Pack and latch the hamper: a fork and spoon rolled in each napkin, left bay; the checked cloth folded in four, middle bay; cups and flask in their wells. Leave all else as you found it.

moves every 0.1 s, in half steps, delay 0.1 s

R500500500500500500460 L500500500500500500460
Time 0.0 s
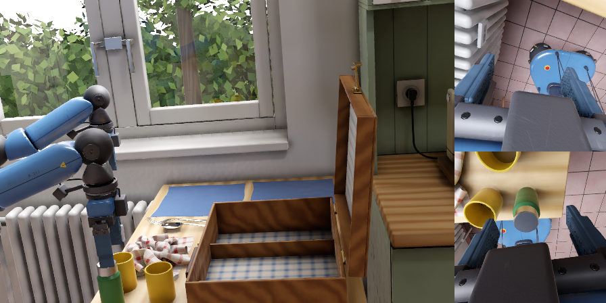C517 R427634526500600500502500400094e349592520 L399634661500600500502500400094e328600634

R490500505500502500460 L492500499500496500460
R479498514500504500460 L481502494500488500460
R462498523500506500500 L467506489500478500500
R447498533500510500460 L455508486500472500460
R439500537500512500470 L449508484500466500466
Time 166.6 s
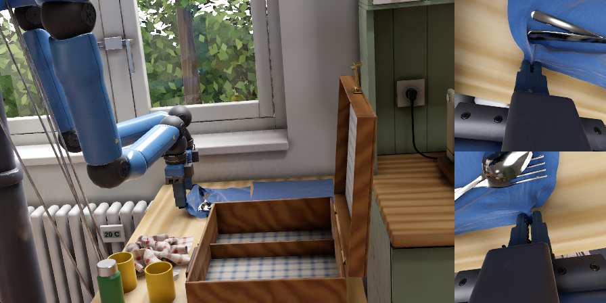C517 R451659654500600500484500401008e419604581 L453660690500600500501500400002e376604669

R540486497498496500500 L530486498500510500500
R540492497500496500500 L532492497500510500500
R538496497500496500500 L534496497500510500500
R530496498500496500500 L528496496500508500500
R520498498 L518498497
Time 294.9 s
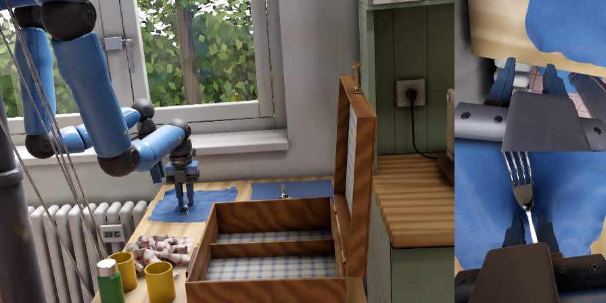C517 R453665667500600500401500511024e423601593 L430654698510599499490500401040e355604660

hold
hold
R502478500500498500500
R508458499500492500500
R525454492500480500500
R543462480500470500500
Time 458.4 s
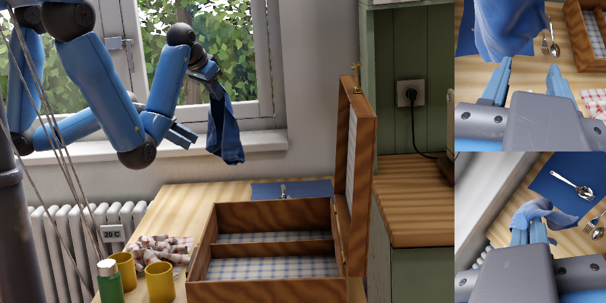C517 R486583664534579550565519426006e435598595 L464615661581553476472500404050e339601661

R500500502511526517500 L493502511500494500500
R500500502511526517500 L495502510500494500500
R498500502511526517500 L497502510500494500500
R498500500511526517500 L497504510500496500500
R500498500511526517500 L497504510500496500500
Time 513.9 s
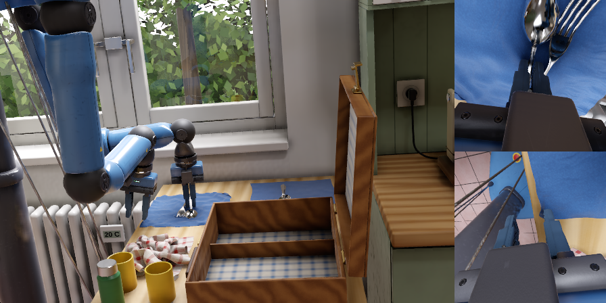C517 R419660638480598502597520490037e411604559 L456666664499600500400499495008e377604665

hold
hold
hold
hold
L502500500
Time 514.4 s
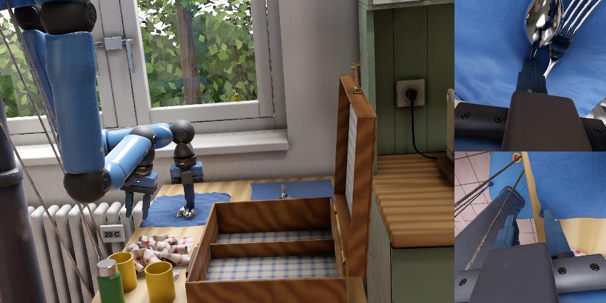C517 R419660638480598502597521490037e411604559 L456666664500600500400500495000e377604665

hold
hold
hold
hold
hold
hold
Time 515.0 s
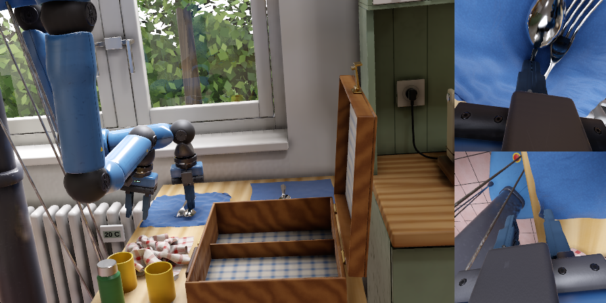C517 R419660638480598502597521490037e411604559 L457666664500600500400500495000e377604665

L499496492498504500517
L499494486498506500500
L499496488
hold
hold
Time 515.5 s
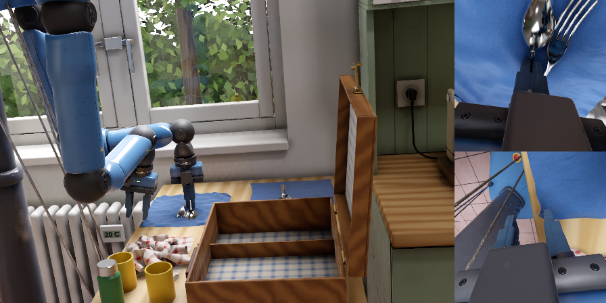C517 R419660638480598502597521490037e411604559 L456665662500600500400500498010e377604665

hold
hold
L500500498500494500500
L500500494500486500500
L501502490500478500500
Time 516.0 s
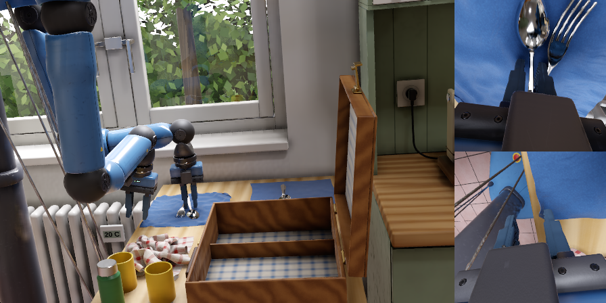C517 R419660638480598502597521490037e411604559 L456665661500600500400500496017e377604665

L501504490502474500500
L501506492502482500500
L500506496
hold
hold
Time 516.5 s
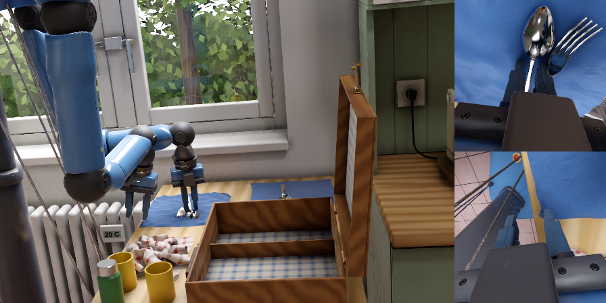C517 R419660638480598502597521490037e411604559 L457666659500600500402500480017e377604665

hold
L500500500498500500495
hold
L500500500500500500495
hold
L500498500500500500496
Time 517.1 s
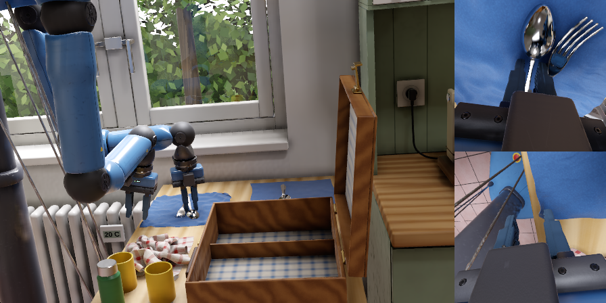C517 R419660638480598502597521490037e411604559 L457666659500600500402500480013e377604665

L500498500500500500496
L500500500500500500497
hold
hold
L500500500500500500497
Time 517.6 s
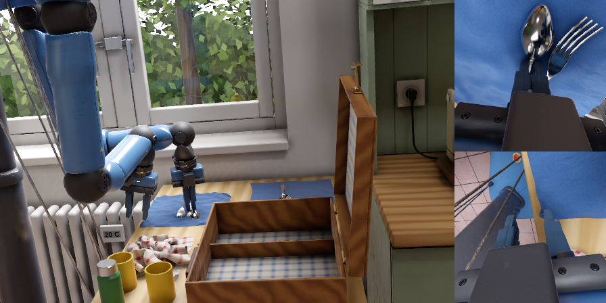C517 R419660638480598502597521490037e411604559 L457666659500600500402500480006e377604665

L500500500500500500504
hold
hold
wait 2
L500496500
L502492500500498500500
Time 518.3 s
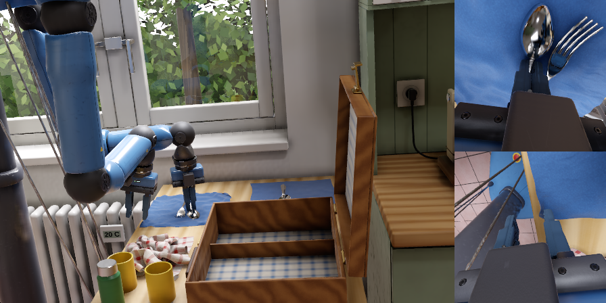C517 R419660638480598502597521490037e411604559 L457666659500600500402500480006e377604665

L502486502500496500500
L502482502502496500500
L502482502502496500500
L502482502500496500500
L502486502
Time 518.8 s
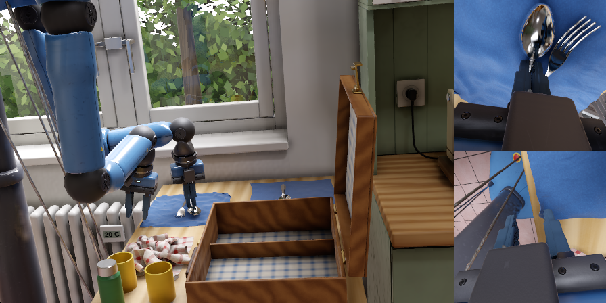C517 R419660638480598502597521490037e411604559 L457663660500600501403500477006e377604665

L502492500500498500500
L500496500
hold
hold
hold
L500496502500492500500
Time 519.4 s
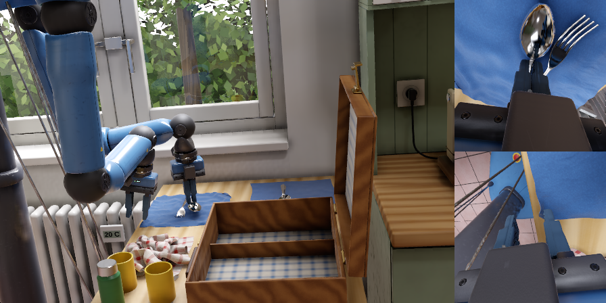C517 R419660638480598502597521490037e411604559 L457661660500600500403500476006e378604665

R500498498 L502494504500482500500
R500496494 L504492504500474500500
R499496492 L504492506500468500500
R500496494 L504490506500464500500
R500496494 L502490506500464500500
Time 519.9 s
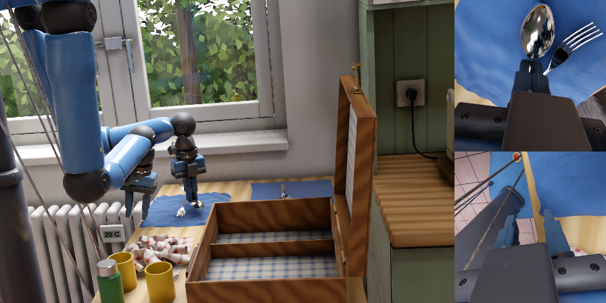C517 R419659637480598502597521490037e411604558 L458659661500600500409500458006e378604665

R500496494 L502492506500464500500
R500498494 L502492506500464500500
R500498494 L502492506500464500500
R500496494 L502492506500464500500
R500496494 L502494506500464500500
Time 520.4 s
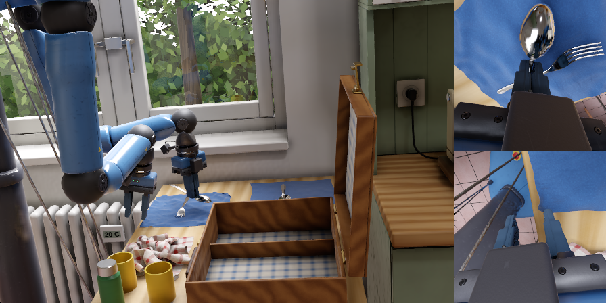C517 R419658635480598502597521490037e410604557 L459657662500600500429500430006e379603665

R500498494500500498500 L502494504500464500500
R500498496 L500494504500464500500
R500496496 L500494504500464500500
R500496496 L500496504500462500500
R500498496 L500496504500462500500
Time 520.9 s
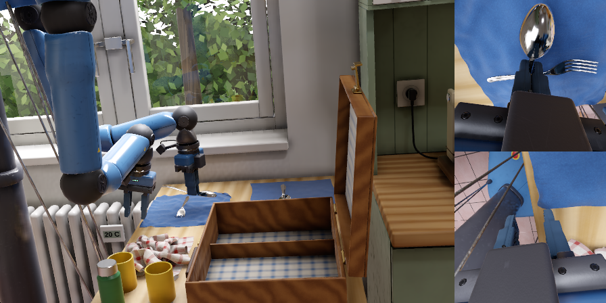C517 R419658634480598502598520490037e410603556 L459656664500600500457500410006e380603665

R500498496 L500498504500464500500
R500498496 L500498502500464500500
R500498496 L498498502500464500500
R500498496500500498500 L498498502500464500500
R500498496 L498500502500464500500
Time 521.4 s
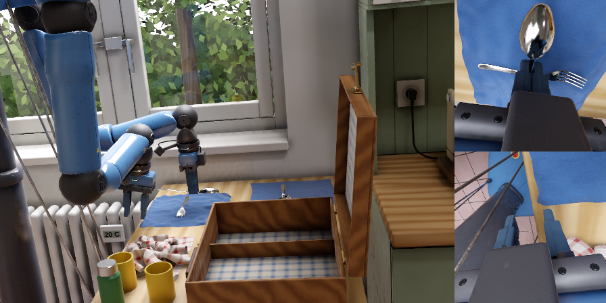C517 R419657633480598502598520490037e410603554 L459655665500600500492500400006e380603665

L498500502500464500500
R500498498 L496500502500464500500
R500498496 L494500502500464500500
R500498496500500498500 L494502502500464500500
L494502502500464500500
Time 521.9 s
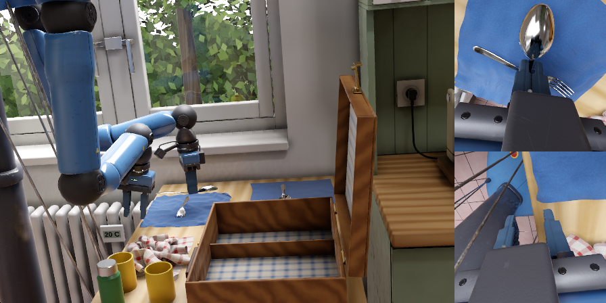C517 R419657632481598502598519490037e409603554 L459655665500600500526500404006e379603666

R500498498 L492500503500464500500
L492500503500464500500
R500498496 L492502503500464500500
R500498496500500498500 L492502503500464500500
L492502503500464500500
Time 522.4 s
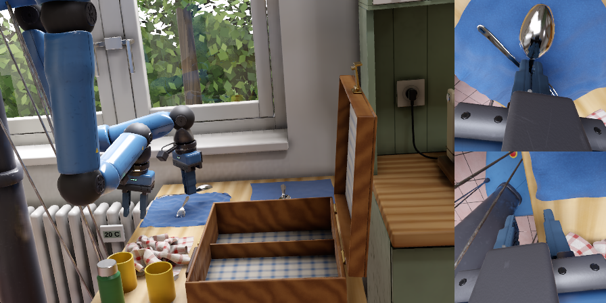C517 R419656631482598502598518490037e409603553 L457656666499600500558500418006e377604666

R500500498 L492502501500464500500
L490502501500464500500
R502498498500500498500 L490502501500464500500
L492502503500464500500
R500500498 L492504503502464500500
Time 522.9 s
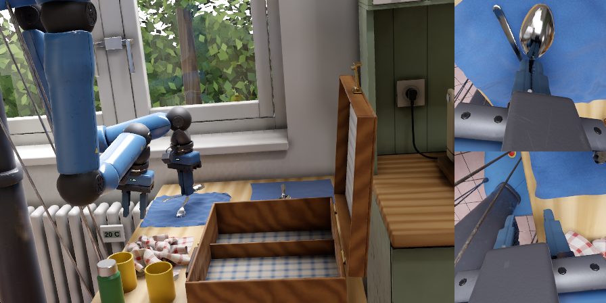C517 R419656631484599502598517490037e409603552 L454657667499600500582500443006e375604666

R500500498500500498500 L490508501502464500500
L490510499500464500500
R498498498500500498500 L490516501500464498500
L490522501500464498500
R500500498500500498500 L492518501500472500500
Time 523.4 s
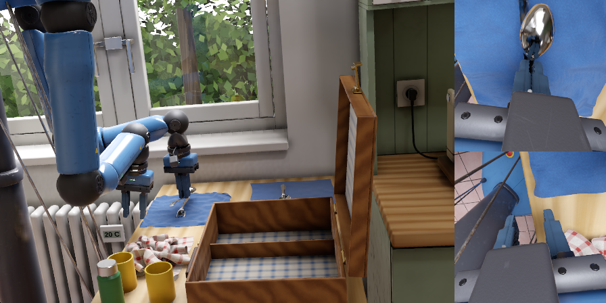C517 R419656630485599502598515490037e409603552 L452659667500600500597500475006e372604666

L494512499500484500500
L498506500500492500500
hold
L500498500
hold
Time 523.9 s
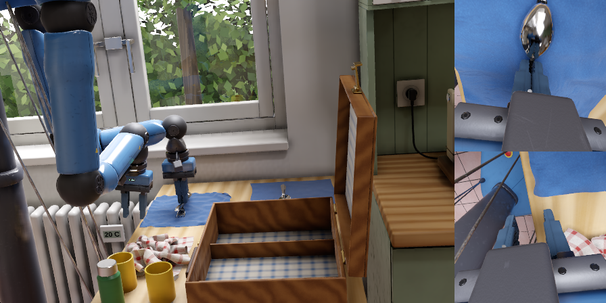C517 R419656630486599502598514490037e409603551 L451662667500600500599500490006e371604666

hold
hold
L502502500
L504506500
hold
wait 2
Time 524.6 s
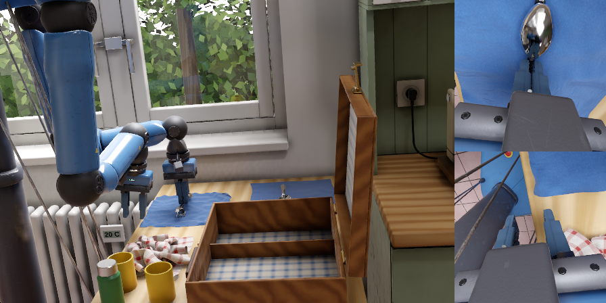C517 R419656630486599502598514490037e409603551 L451663667500600500599500489006e371604666

L498498500500500500510
L500496500
hold
L500498500
hold
hold
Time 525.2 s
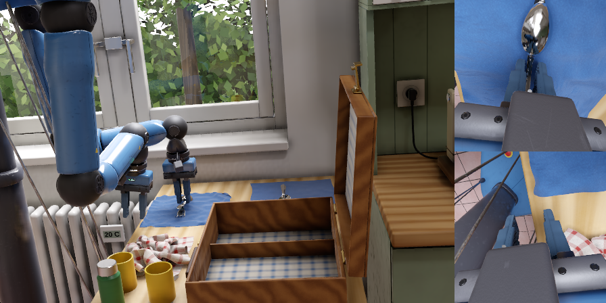C517 R419656630486599502598514490037e409603551 L451663667500600500599500489016e371604666

hold
hold
hold
hold
L500484500500500500520
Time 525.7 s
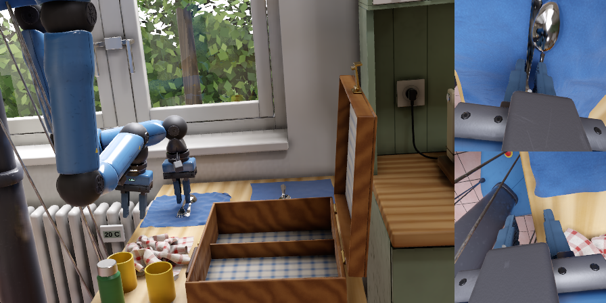C517 R419656630486599502598514490037e409603551 L451663667500600500599500489016e371604666

R502500504 L496468504
R503500518500502498500 L484464519
R506502530500502494500 L469470535
R507502536499500492500 L458480546
R505504536497500492500 L450492552
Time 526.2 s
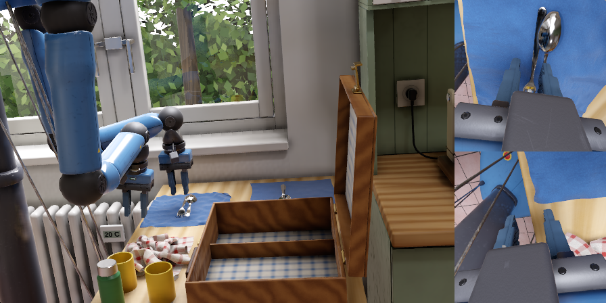C517 R420656633488599502599512489037e410603554 L448656671500600500599500489035e368604666

R505506534500500494500 L446498551
R507508532500500494500 L446502547
R506514526 L447518541502500502500
R506518520500500496500 L451532532502500504500
R505516512 L462532521500500504500
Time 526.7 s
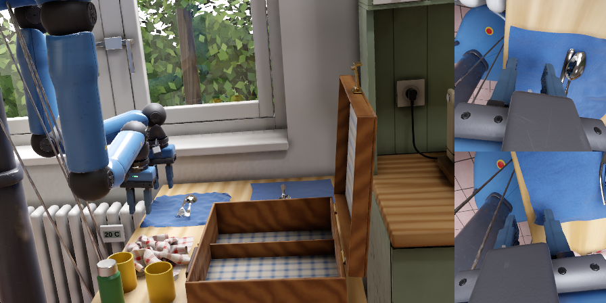C517 R422659642494600500599506489037e413604563 L433656684500600500599500489036e357604663

R502512506 L475522512
R502506502 L488510505
hold
R500500500 L500500500
hold
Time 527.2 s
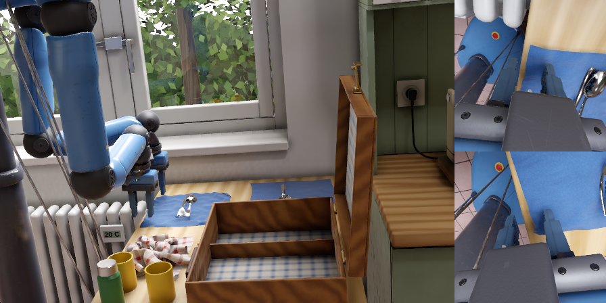C517 R423662644495600500599505489037e413604565 L427661687498600500599502489036e353604661

hold
R502504502 L502504502
R504508506500500498500 L502510504
R507514509500500496500 L504516506
R507518511502500496500 L507518507
R505514510502500496500 L504514506
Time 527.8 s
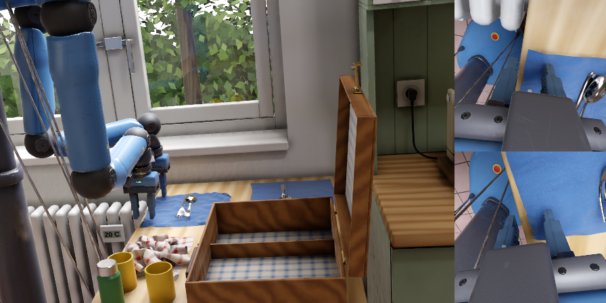C517 R424664645497600500599503489037e413604566 L428664688498600500599502489036e354604662

R504510506 L502508504
R502504504
hold
L500500500
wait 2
R500502500 L500502500
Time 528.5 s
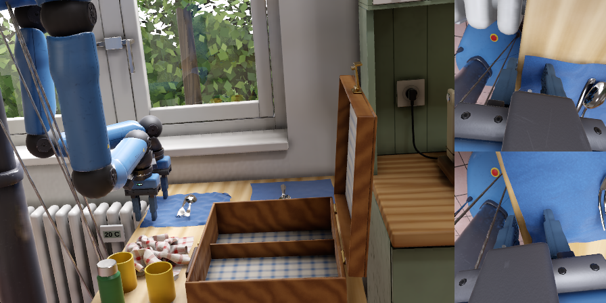C517 R425666647498600501599502489037e413604567 L429666689498600500599502490036e355604662

R500504500
R500504500 L500502500
R500504500 L500502500
hold
R500506500 L500504500
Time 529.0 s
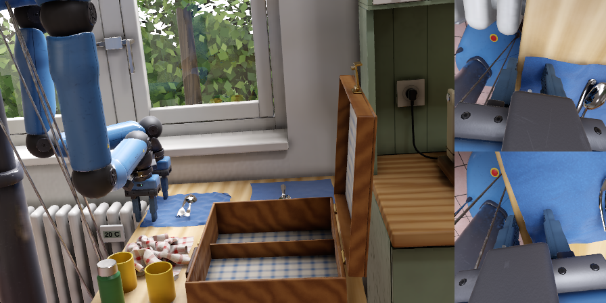C517 R425667647498600501599502489037e413604567 L429666689498600500599502489036e355604662

R500504500
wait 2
R500504500500498500497 L500504500500500502497
R500504500500498500496
R500504500500500502500
R500504500500500502497
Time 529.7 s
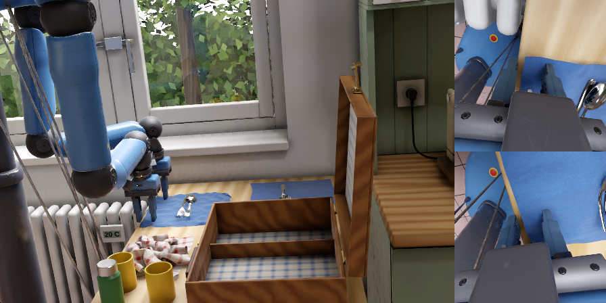C517 R425667647499600501599501490033e413604567 L429666689498600501599502490035e355604662

L500504500500500500497
R500504500500500502497
L498504500500500502497
R498504500500500502497
L498504500500500502497
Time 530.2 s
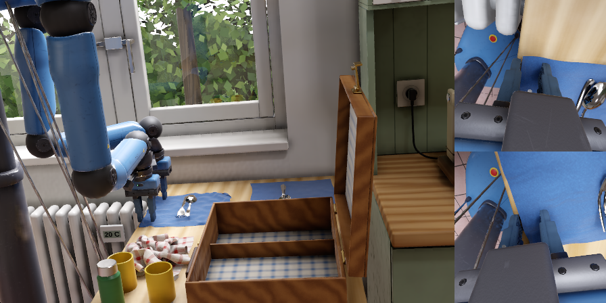C517 R425667647499600501599501490024e413604567 L429667689499600501599501489027e354604662

R498506498500500500497
L498504500498500502497
R498504500500500502497
L496506500500500502497
R500506500500500502497
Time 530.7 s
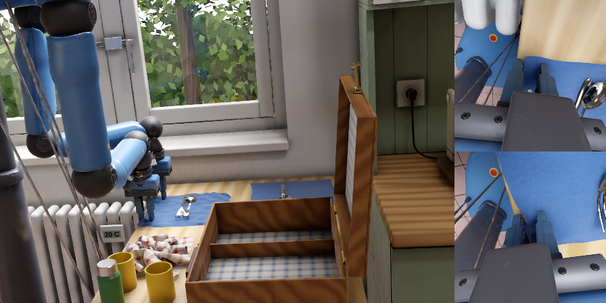C517 R425667647499600501599501490019e413604567 L429667689498600500599502489019e355604662

L496504500500500502497
R500506498500500500497
L498506500500500500497
R498504500500500502497
L498504500500498502497
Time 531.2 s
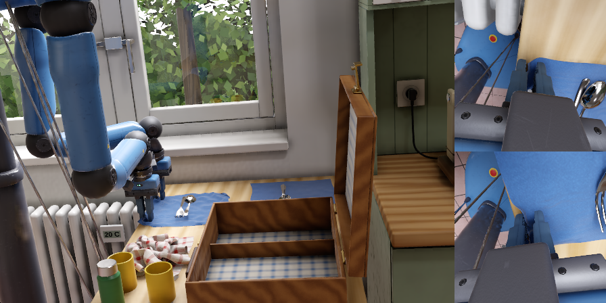C517 R425667647499600501599501490011e413604567 L429667689499600501599501489014e354604662

R500506500500500502497
L498506500498500502497
hold
L496506500500500502497
R500504498
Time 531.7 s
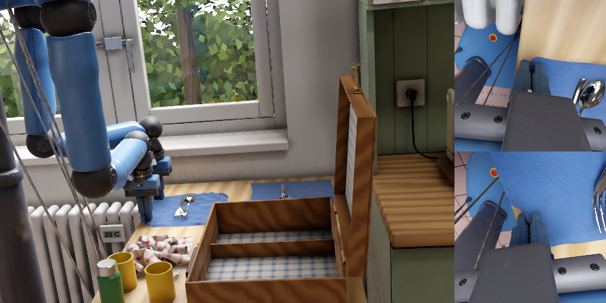C517 R425667647499600501599502490007e413604567 L429667689499600500599501490002e355604662

hold
R500506500498500500497
L498506500
hold
R502504498 L500506500
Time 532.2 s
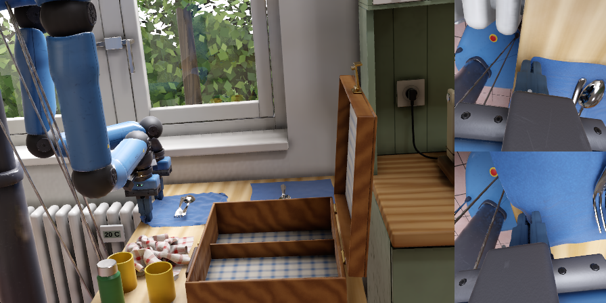C517 R425667647499600500599501490006e413604568 L429667689498600501599502490002e355604662

hold
R502506500 L502506500
R504506500
L502506500
R504504498 L502506500
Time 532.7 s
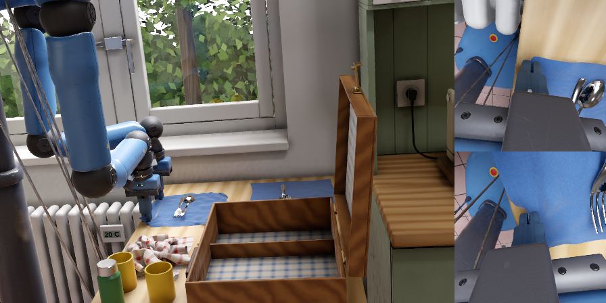C517 R425667647499600500599501490002e413604568 L429667689498600501599502490002e355604662

R504504498 L504506500
R504506500
R504506500 L502506500
L502506500
R504504498 L504506500
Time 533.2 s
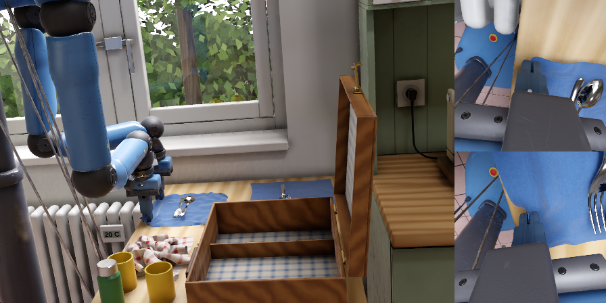C517 R426667647499600500599502490002e413604568 L430667689498600501599502490002e356604662

R506506498
L504506500
R504506500
R504506500
R506506500 L504506502
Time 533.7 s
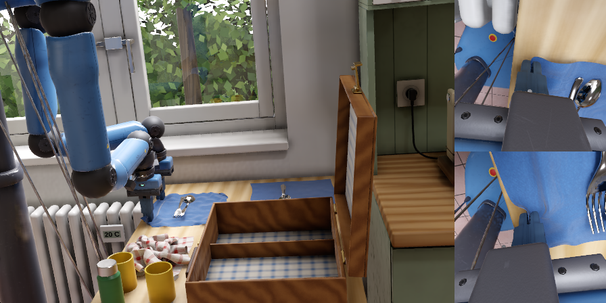C517 R426667646499600500599502490002e413604568 L430667689498600501599502490002e356604663

hold
L504506500
R504506498 L504506500
R506506498
L504506500
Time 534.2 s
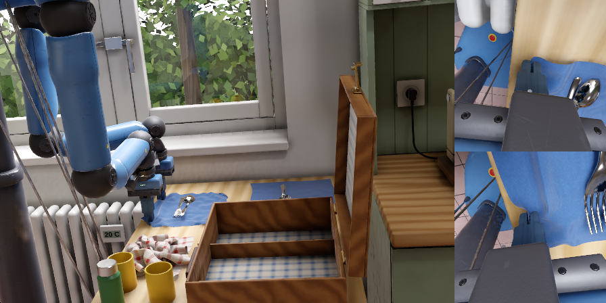C517 R427667646499600500599501490002e413604568 L431667689498600501599502490002e357604663

R506506500
L504506502
hold
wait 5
R502504498
R504500498500500502500 L504500500
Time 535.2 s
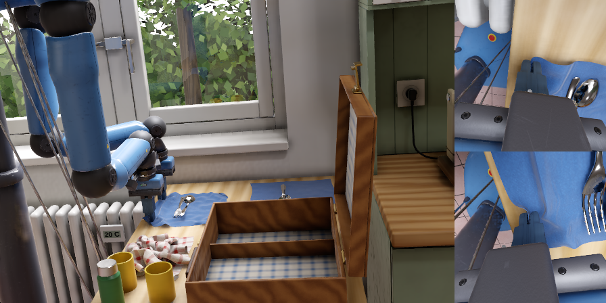C517 R427667646499600500599501490002e413604568 L431667689498600501599502490002e357604663

R506492498 L506494500500500502500
R510482499500500504500 L510484501500500504500
R512476499500500506500 L512478499500500506500
R512474499501500508500 L512476499500500506500
R512474497500500506500 L512476499500500506500
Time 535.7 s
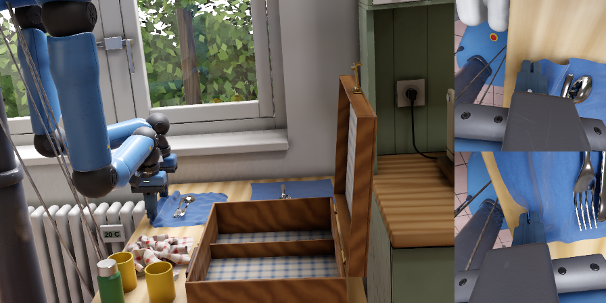C517 R430663646495600501599505490002e413605568 L433664689495600501599505490002e360604664

R516474499500500506500 L514478499500500506500
R518476499500500506500 L516480499501500508500
R522480498501500508500 L518484497501500508500
R524484498501500508500 L524486498500500506500
R526486498500500506500 L524488498500500506500
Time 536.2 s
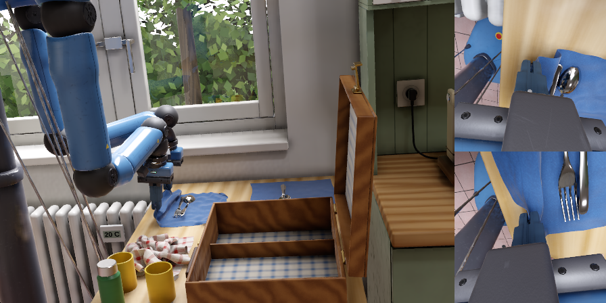C517 R434657645489599502599511490002e414604569 L438658688489599501599511490002e367604666

R526488498500500504500 L524488498500500506500
R526490496498500504500 L526490496500500506500
R526494496499500506500 L528494496499500506500
R528498498500500506500 L530498498500500506500
R530502498500500506500 L528502498500500506500
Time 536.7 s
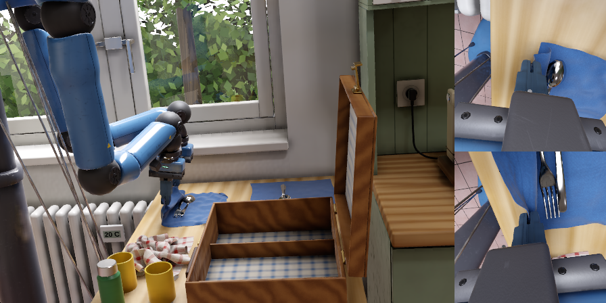C517 R441654645483599501598517490002e415604573 L445655687483599502598517490002e377604668

R528504498500500504500 L528504498
R526506498500500504500 L528508498500500504500
R526508496500500504500 L526510496500500504500
R526510496500500504500 L526512496500500504500
R526512498 L526514498
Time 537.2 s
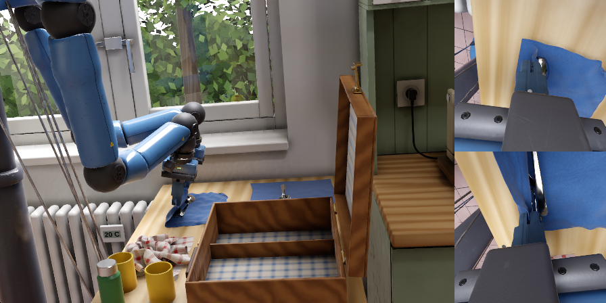C517 R449655644478598502597522490002e418604576 L452657687479598502597521490002e387602670

R526514498500500502500 L526514498500500502500
R524516498 L522516498500500502500
R522516498 L520518498
R514512497500500500500 L516514499
R508508497 L510510497500500500500
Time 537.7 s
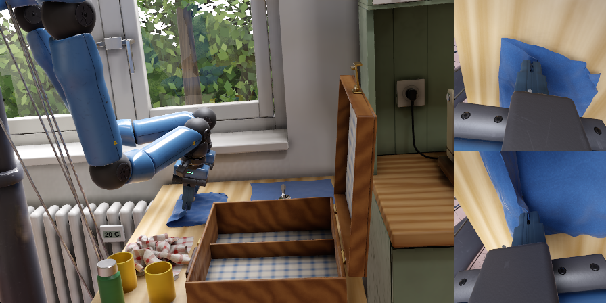C517 R456659643476597502597524490002e421604578 L459661686476597502597524490002e394600671

R504504500
R502502500
hold
hold
R498500500500500502500 L500500500
